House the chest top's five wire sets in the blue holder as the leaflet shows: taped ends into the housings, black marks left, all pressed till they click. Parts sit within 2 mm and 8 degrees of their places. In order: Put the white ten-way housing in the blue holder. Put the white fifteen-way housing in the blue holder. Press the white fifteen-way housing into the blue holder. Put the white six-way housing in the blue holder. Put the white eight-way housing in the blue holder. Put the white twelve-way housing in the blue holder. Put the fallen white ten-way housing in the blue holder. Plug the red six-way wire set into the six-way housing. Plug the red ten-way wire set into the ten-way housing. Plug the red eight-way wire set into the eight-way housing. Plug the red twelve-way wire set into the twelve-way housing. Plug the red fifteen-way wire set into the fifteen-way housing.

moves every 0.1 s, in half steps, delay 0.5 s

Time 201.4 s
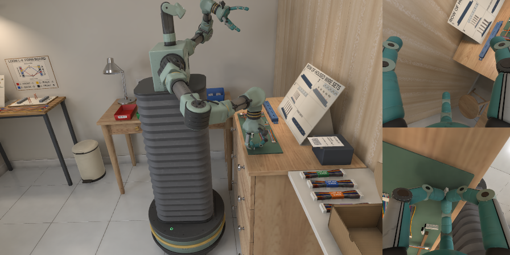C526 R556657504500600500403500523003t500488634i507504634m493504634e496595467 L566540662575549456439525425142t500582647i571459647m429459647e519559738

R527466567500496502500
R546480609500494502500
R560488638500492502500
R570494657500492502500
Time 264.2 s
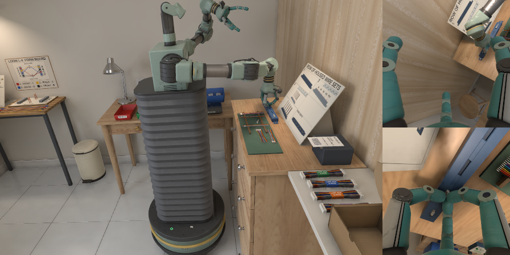C526 R600654612500600500400500505003t500490631i506506632m494506632e559583556 L566540662575549456439525425142t500582647i571459647m429459647e519559738

R494486499t500508496i490491492m509491492
Rt500509495i489491490m510491491
Rt500510494m510491490
Rt500511492i488491488m511491489
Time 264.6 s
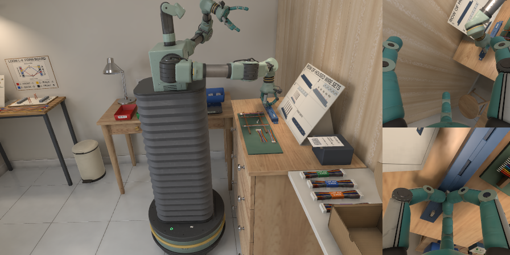C526 R600654612500600500400500505003t500490631i506506632m494506631e559583556 L566540662575549456439525425142t500582647i571459647m429459647e519559738

hold
Rt500512490i487491487m512491488
Rt500513490i486490487m513491488
Ri486490486m513490487
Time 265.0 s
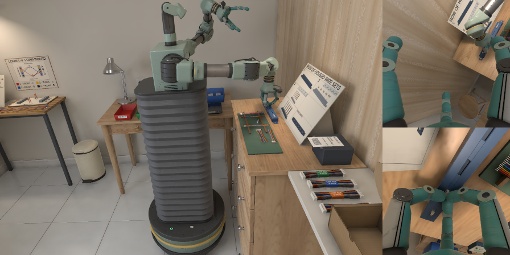C526 R600654612500600500400500505002t500490633i506506633m495506632e559583555 L567540662575549456439525425142t500582647i571459647m429459647e519558738

hold
Rt500507495i493495494m507495494
Rt500499500i500500501m500500501
Rt500498500i501501500m499501500
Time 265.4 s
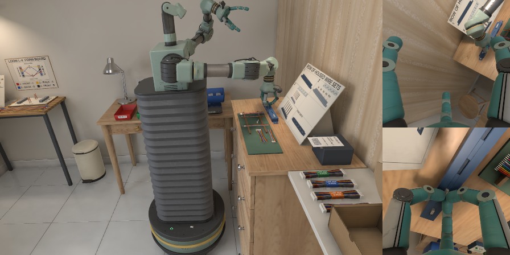C526 R600653612500600500400500505002t500489633i506505632m495505632e559582555 L566540662575549456439525425142t500582647i571459647m429459647e519558738

Rt500497500i503502500m497502500
R498498496t500495500i505503499m495503499
Rt500488500i512506500m488506500
Rt500487500i514507500m486507500
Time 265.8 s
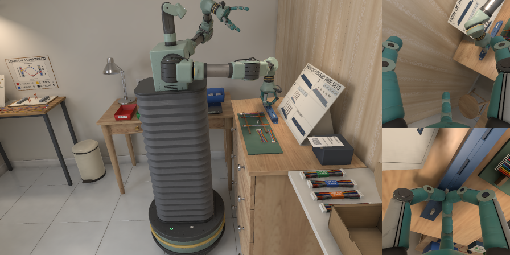C526 R600653612500600500400500505002t500489633i506505632m495505632e559582555 L566540662575549456439525425142t500582647i571459647m429459647e519558738

R498498496
Rt500496499m493503500
hold
Ri501500500
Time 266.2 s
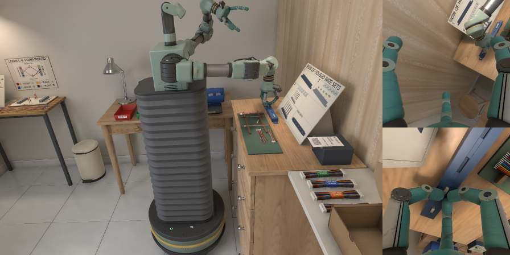C526 R600653613500600500400500505008t500486633i509507633m492507632e559582555 L566540662575549456439525425142t500582647i571459647m429459647e519558738

hold
hold
R498496498
R498494498
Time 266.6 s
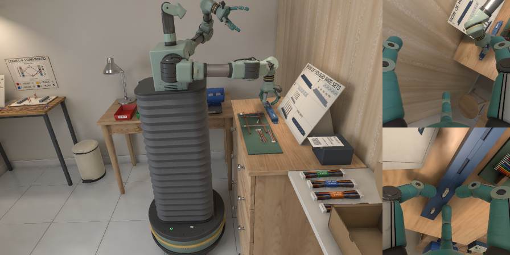C526 R600653612500600500400500505035t500474633i522513633m479513632e559582555 L566540662575549456439525425142t500582647i571459647m429459647e519558738

hold
R487484494500494498500
R474474487500482498500
R465472474502458498500
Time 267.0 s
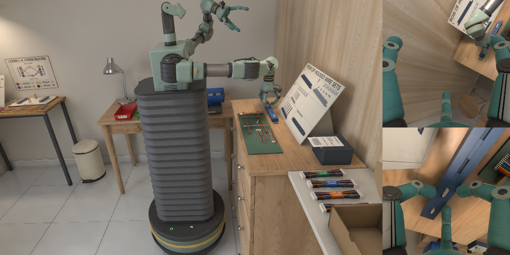C526 R600653612500600500400500505037t500474632i523513633m477513632e559582555 L566540662575549456439525425142t500582647i571459647m429459647e519558738

R461480461502430498500
R461490448502410498500
R463496442502400498500
R462498440502396498500
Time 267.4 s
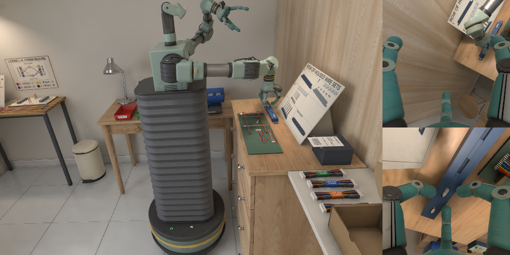C526 R600652612500600500400500504037t500474632i523513633m477513632e559582555 L566540662575549456439525425142t500582647i571459647m429459647e519558738

R462500440502396498500
R463498442501394496500
R463500442501394496500
R463500442501394494500
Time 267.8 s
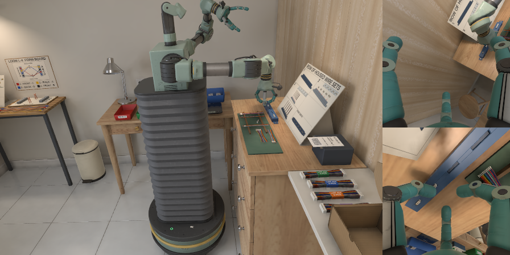C526 R595649608501600501403502474037t500474632i523513633m477513632e560578546 L566540662575549456439525425142t500582647i571459647m429459647e519558738

R462500440501396494500
R462500440501396494500e480488434
R462500440501396494500e478488436
R465500442499394494500e479488442
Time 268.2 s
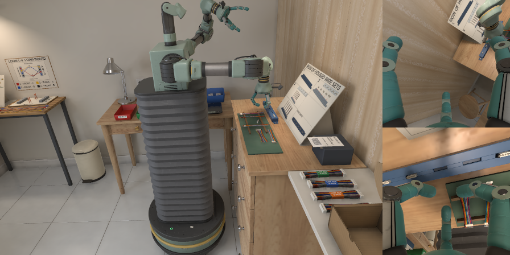C526 R589649599502600502432503426037t500474632i523513633m477513632e558575535 L566540662575549456439525425142t500582647i571459647m429459647e519558738

R465500442499394492500
R463500442499394492500
R463500442499394490500
R462500440499396490500
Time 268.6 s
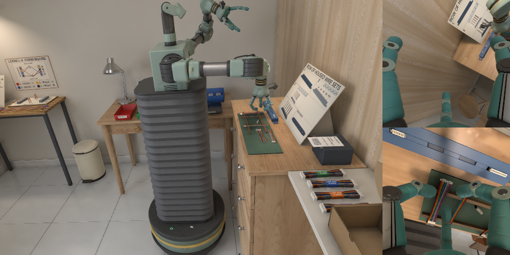C526 R584650590503600505483505402037t500474632i523513633m477513632e556572524 L566540662575549456439525425142t500582647i571459647m429459647e519559738

R465498442499398490500
R472498453499420492500
R480498470500450496500
hold
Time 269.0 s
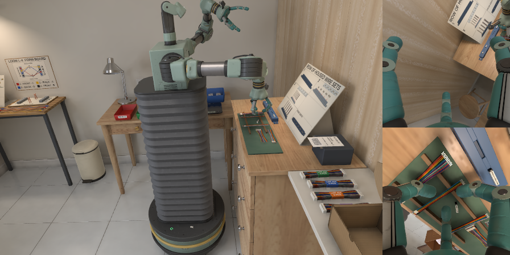C526 R579650581504600507540505408037t500474632i523513633m477513632e552569514 L566540662575549456439525425142t500582647i571459647m429459647e518558738

hold
R498498500500498500500
hold
hold
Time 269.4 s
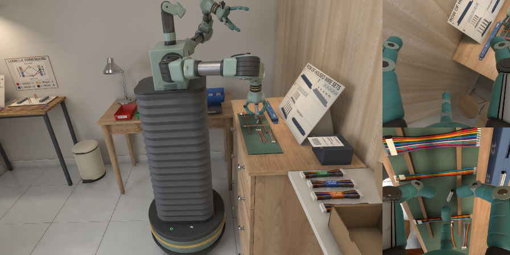C526 R574650572505599509582501443037t500474632i523513633m477513632e547566505 L566540662575549456439525425142t500582647i571459647m429459647e518558739

R498498498
R498506498
R498518496
R498526496500502500500
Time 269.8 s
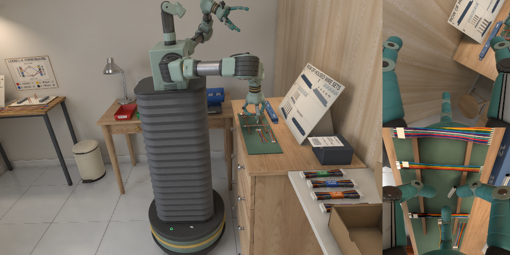C526 R573650571505599509587500451037t500474632i523513633m477513632e546565504 L566540662575549456439525425142t500582647i571459647m429459647e518558739

R498526496
R498522498
R498520498
R496516499
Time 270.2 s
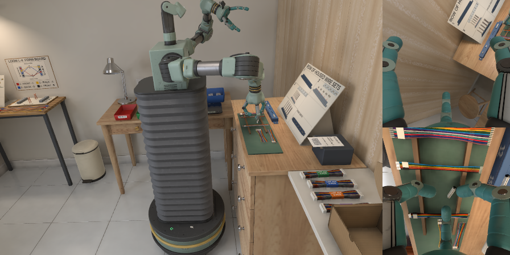C526 R573650571505599509587500451037t500474632i523513633m477513632e546565504 L566540662575549456439525425142t500582647i571459647m429459647e518558739

hold
hold
hold
R498498498
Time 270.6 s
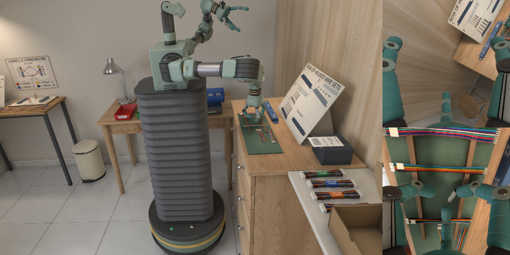C526 R573655570505599509587500451037t500474632i523513633m477513632e547568504 L566540662575549456439525425142t500582647i571459647m429459647e518558738

hold
hold
Rt500505500i496497500m504498500
hold
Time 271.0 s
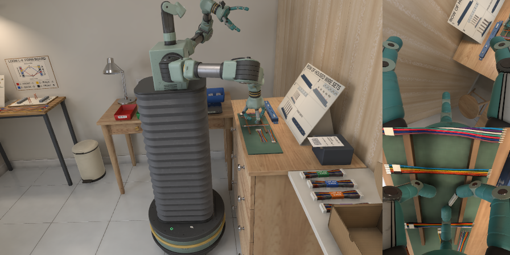C526 R573657570505599509587500451037t500474632i523513633m477513632e547570505 L566540662575549456439525425142t500582647i571459647m429459647e518558738

Ri496498500m504498500
Rt500502499i496498498m503498498
Rt500506496i490495493m510494494
Rt500510494i484491489m515491490
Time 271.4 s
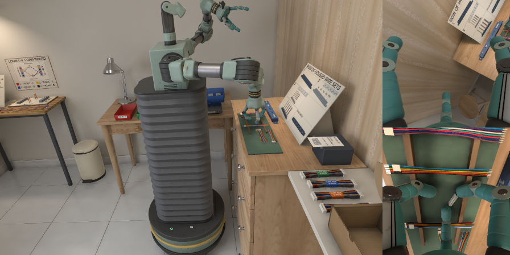C526 R573657570505599509587500451037t500474632i523513633m477513632e547570505 L566540662575549456439525425142t500582647i571459647m429459647e518558738

R498496498i485493491m514493491
R498488498t500495504i499503501m501502501
R498478498m493506506
R498466498
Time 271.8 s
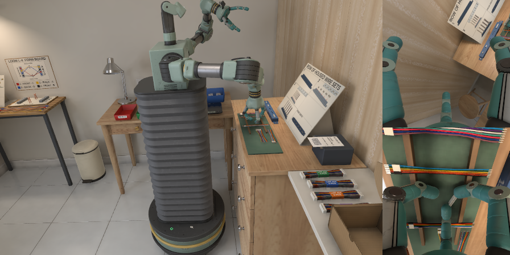C526 R573657570505599509587500451029t500479632i519511633m480511632e547570505 L566540662575549456439525425142t500582647i571459647m429459647e518558738

R504460503500496500500
R523460519500484500500
R547464538500468500500
R572474560500452500500
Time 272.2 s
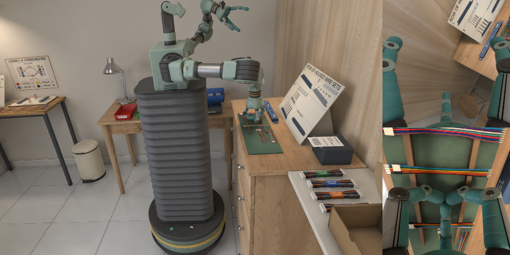C526 R573657570505599509587500451007t500486628i508504626m490505626e547570505 L566540662575549456439525425142t500582647i571459647m429459647e518558738

R590482573500442500500
R590488573500440500500
R581496564500448500500
R560510543500462498500
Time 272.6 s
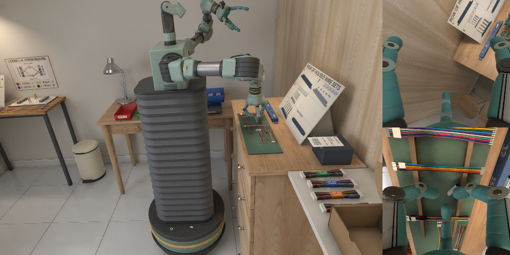C526 R574651571505599509588500452026t500479633i518510632m482511633e547566505 L566540662575549456439525425142t500582647i571459647m429459647e518558738

R539520523
R519518508502490498500
hold
hold
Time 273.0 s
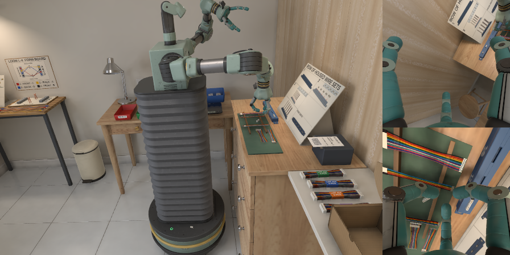C526 R586648581502599510598501478026t500479633i518510632m482511633e553564518 L566540662575549456439525425142t500582647i571459647m429459647e518558738

hold
hold
R482490486497484494500t500503500i499500501m502499500
R466484470495464489500t500506500i496498501m504497500
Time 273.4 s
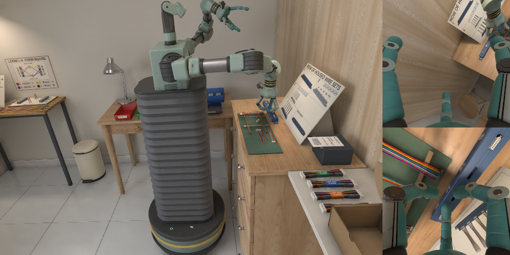C526 R594651587500600510600500495026t500479633i518510632m482511633e556567527 L566540662575549456439525425142t500582647i571459647m429459647e518558738

R443484451489440479500i496498500m504497500
R430492438485422476500t500505500i495497500m505497500
R419500432481412474500t500502499i496498498m504498498
R417502430477410475500t500507495i490494493m510495493
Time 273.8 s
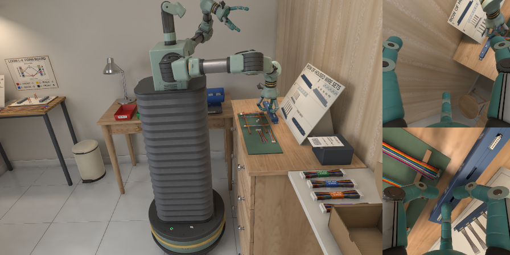C526 R595651587501599511600500495026t500479633i518510632m482511633e556568527 L566540662575549456439525425142t500582647i571459647m429459647e518558738

R423502435477416477500t500502498i497498498m503498498
R433502446478428483500t500505497i493496496m507496496
R453502464484452488500t500497503i504502504m496502504
R473500479
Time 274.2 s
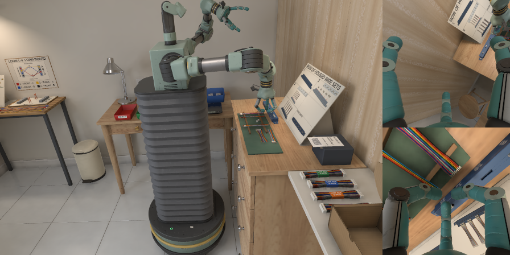C526 R589649582507600507597492521017t500485633i514508633m486508633e554563520 L566540662575549456439525425142t500582647i571459647m429459647e518558738

hold
hold
hold
hold
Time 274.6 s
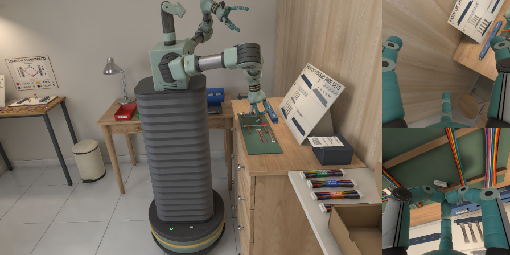C526 R577650571519598501576485564004t500489630i508504629m492505629e549556512 L566540662575549456439525425142t500582647i571459647m429459647e518558738

hold
hold
R498510498
R498522496500502500500
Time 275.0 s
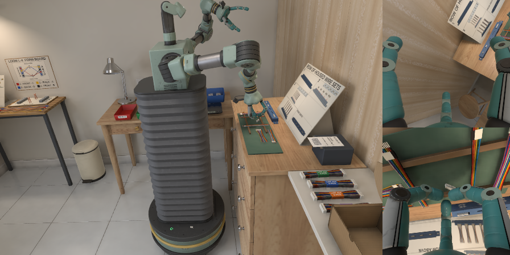C526 R574650569521598499568486572011t500486633i512506632m488506632e548554511 L566540662575549456439525425142t500582647i571459647m429459647e518558739

R496528497
R496526497
R496522499
R498518498
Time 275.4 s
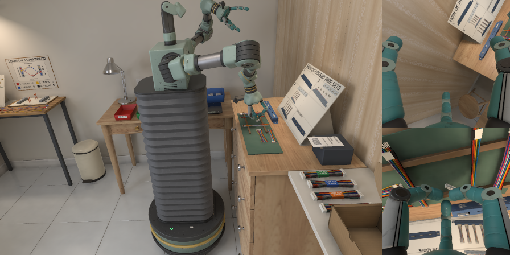C526 R574650569521598499568486572011t500486633i512506633m488507632e548554511 L566540662575549456439525425142t500582647i571459647m429459647e518558738

R498512498
hold
hold
hold
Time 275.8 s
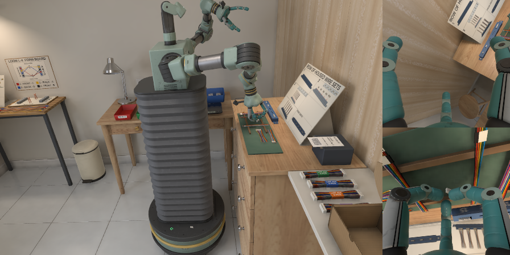C526 R574654568521598499568486572011t500486633i512506633m488507632e549557512 L566540662575549456439525425142t500582647i571459647m429459647e518558738

hold
hold
Rt500503500i498499500m502499500
Rt500505500i495498500m504498500
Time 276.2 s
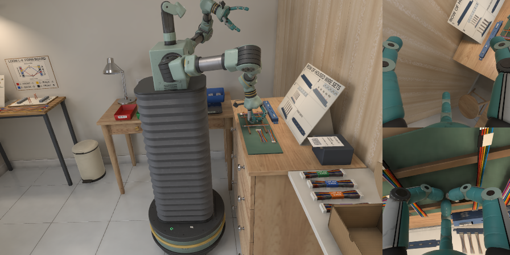C526 R574657568521598499568486572011t500486633i512506633m488507632e550559512 L566540662575549456439525425142t500582647i571459647m429459647e518558738

Rt500505500m504498500
Rt500505500i495498500m504498500
Rt500505500i499500500m501500500
R494496497500494500500t500501499i497499498m503499498
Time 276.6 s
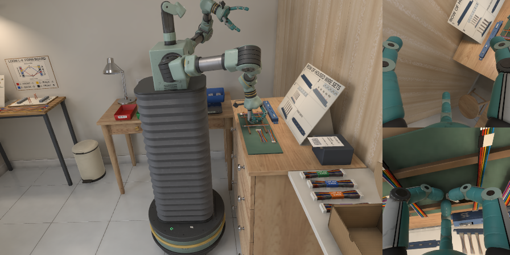C526 R574657568521598499568486572011t500486633i512506633m488507632e550559512 L566540662575549456439525425142t500582647i571459647m429459647e518558738

R491494495500484500500t500505495i490494492m510495492
R485494494500468500500i491495493m509495493
R479494491500452500500t500505495i489494491m511494491
R477498491500448500500t500501499i494498496m506498496
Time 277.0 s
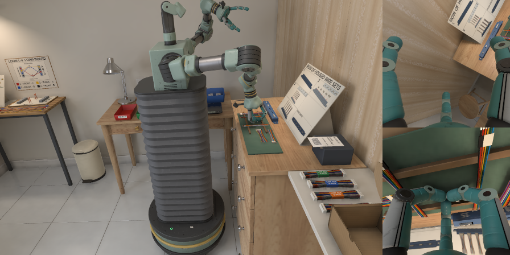C526 R574657568521598499568486572003t500492633i508505633m491505633e550559512 L566540662575549456439525425142t500582647i571459647m429459647e518558738

R479500493500454500500i494499496
R483502494500470500500t500508494i485493488m515494488
R490500497500484500500t500515487i477489477m523489478
Rt500517485i475488473m525488474
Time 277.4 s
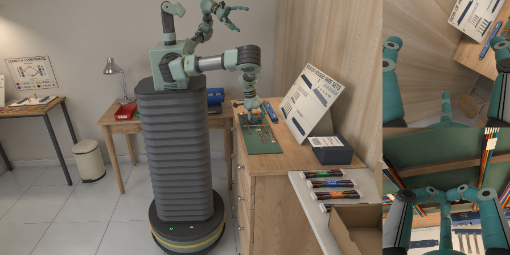C526 R573656568521598500564486576001t500494631i509503633m491504633e549558511 L566540662575549456439525425142t500582647i571459647m429459647e518558738

R498498498
hold
hold
Rt500516486
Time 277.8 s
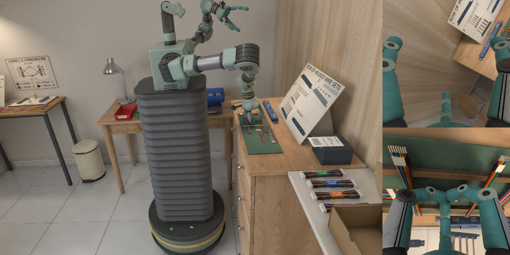C526 R570657567520598506542486589001t500494631i509503633m491503633e548557509 L566540662575549456439525425142t500582647i571459647m429459647e518558738

Rt500508493i485493488m514493488
Rt500500499i499500500m501500500
Rt500498500i501501500m499501500
Rt500497500i503502500m497502500
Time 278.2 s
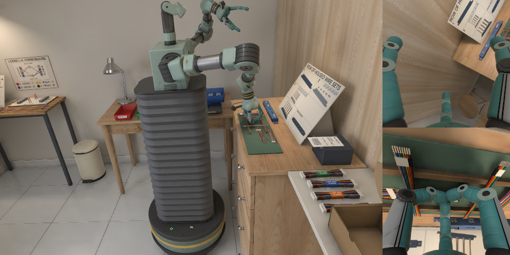C526 R570657567520598506540486591000t500494631i509503633m491503633e547557508 L566540662575549456439525425142t500582647i571459647m429459647e518558738

Rt500494500i504503500m496503500
Rt500491501i506504500m495504500
Ri504504500
hold
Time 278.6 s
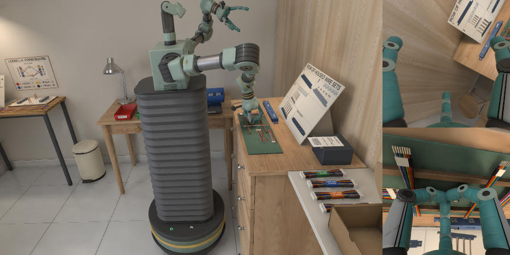C526 R570657567520598506540486591001t500494631i509503633m491503633e547557508 L566540662575549456439525425142t500582647i571459647m429459647e518558738

hold
Rm500501500
R498490498
R498478498
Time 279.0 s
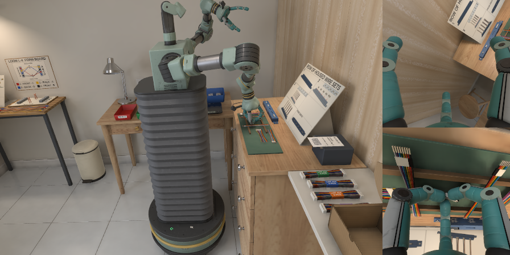C526 R570657567520598506540486591011t500488631i512506633m487506633e547557508 L566540662575549456439525425142t500582647i571459647m429459647e518558738

R498470500502514502500
R500472502507538507500
R500480504511562511500
R502488504516582514500
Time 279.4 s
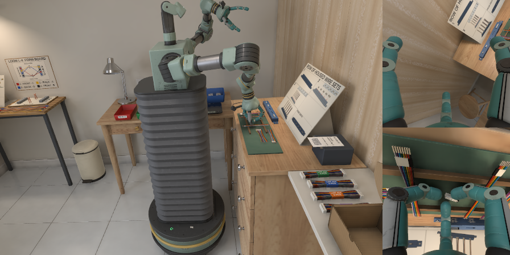C526 R570657567520598506540486591018t500484632i515508633m485508633e547557508 L566540662575549456439525425142t500582647i571459647m429459647e518558738

R502492504516592516500
R504492503514596516500
R504492503512596517500
R505492505510596515500
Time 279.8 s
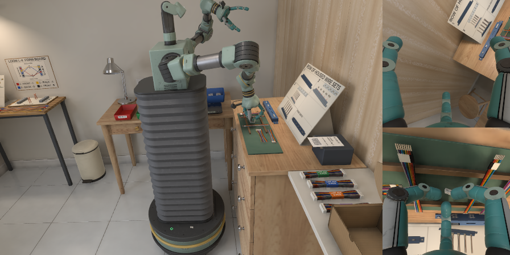C526 R570653567520598506545486588018t500483632i515508633m485508633e547554508 L566540662575549456439525425142t500582647i571459647m429459647e518558738

R503492506510596515500
R503492506508596515500
R502492504506596515500
R502492504504598516500
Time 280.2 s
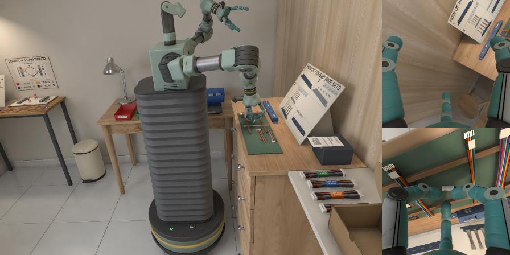C526 R571652568514599506581485557018t500483632i515508633m485508633e546558506 L566540662575549456439525425142t500582647i571459647m429459647e518558738

R502494504504582514500
R500496502503554510500
hold
hold
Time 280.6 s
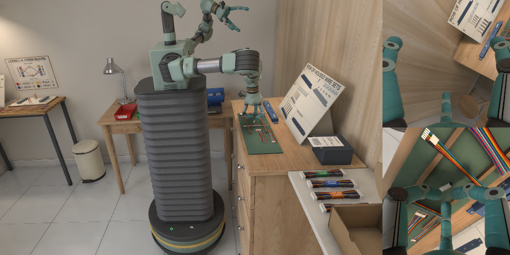C526 R571651569508600505599491507018t500483632i515508633m485508633e547562506 L566540662575549456439525425142t500582647i571459647m429459647e518558738

hold
hold
hold
R498510496
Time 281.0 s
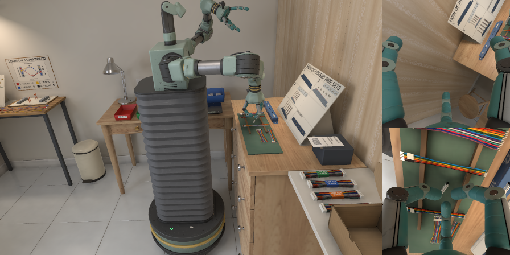C526 R572650570502600505592500462018t500483632i515508633m485508633e547565506 L566540662575549456439525425142t500582647i571459647m429459647e518558738

R497522494
R497528494
R498526496500498498500
R500522496
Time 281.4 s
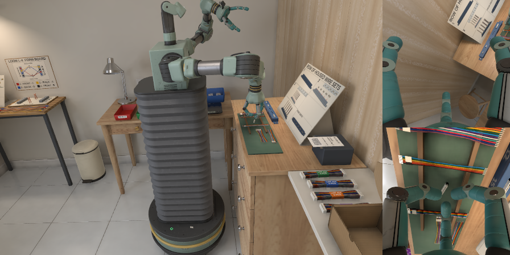C526 R572650570502600505591500458018t500483632i515508633m485508633e547565506 L566540662575549456439525425142t500582647i571459647m429459647e518558738

R498518498
R498512498500500500500
hold
hold
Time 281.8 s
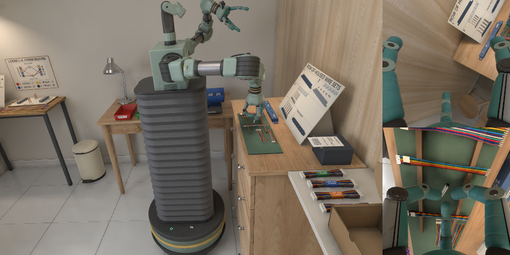C526 R572653570502600505591500459018t500483632i515508633m485508633e548567506 L566540662575549456439525425142t500582647i571459647m429459647e518558739

hold
R498498498
hold
hold
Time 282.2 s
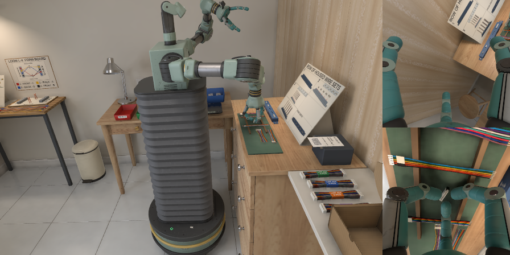C526 R572656570502600505591500459018t500483632i515508633m485508633e548569506 L566540662575549456439525425142t500582647i571459647m429459647e518558738

Rt500501501i498499500m502499500
Rt500505501i495497500m505498500
Rt500505500
Rt500505500i495497500m505497500
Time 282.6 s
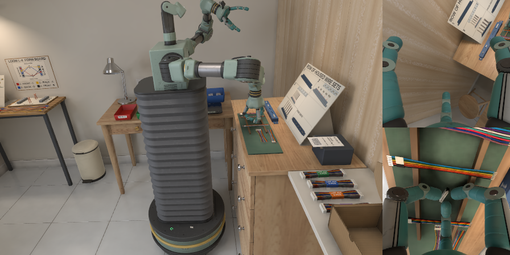C526 R572657570502600505591500459018t500483632i515508633m485508633e548569506 L566540662575549456439525425142t500582647i571459647m429459647e518558738

Rt500505500i495497500m504497500
Rt500505500i495497500m504497500
Rt500499499i500500499m505497499
Rt500499499m505496499
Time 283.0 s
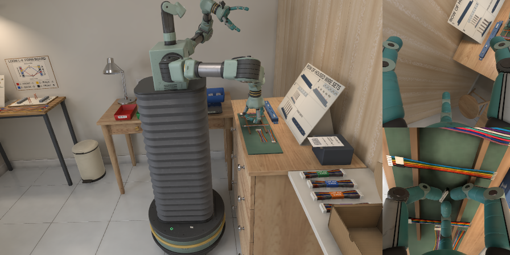C526 R572657570502600505591500459015t500485633i513507633m487508633e548569506 L566540662575549456439525425142t500582647i571459647m429459647e518558738

Rt500504498i496497497m503497497
R498500498t500507497i493496496m503497496
hold
R498494498t500505497i495495496m503496496
